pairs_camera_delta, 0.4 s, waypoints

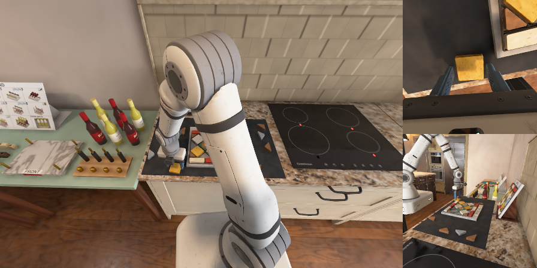R -124 148 751, 0 66 75, 98 13 -12, 58. Base. Camera 1603, 0 -66 -75

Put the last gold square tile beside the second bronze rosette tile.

position x=+0 y=+8 z=+8 rotation rx=+0.1 ry=+0.0 rz=+0.0
